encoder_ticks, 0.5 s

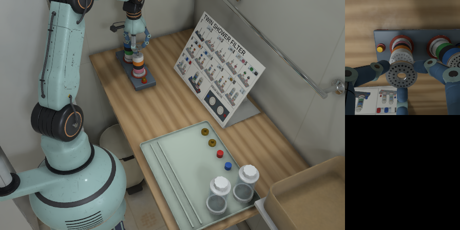R joints 43 24 92 6 58 -22, 378 -349 1027, 0 0 -100, 92 -40 0, 41, tips 0 -29 146, 24 13 146, -26 14 146. Torso joints 278. Base. Camera -811 -107 1950, 63 -22 -75, -32 -95 1
2535,2324,3094,2121,2712,1795,41,0,-29,146,24,13,146,-26,14,146,278,0,0,2048

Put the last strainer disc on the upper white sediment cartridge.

2535,2337,3106,2124,2685,1792,27,0,-20,142,13,6,142,-14,8,141,278,0,0,2048
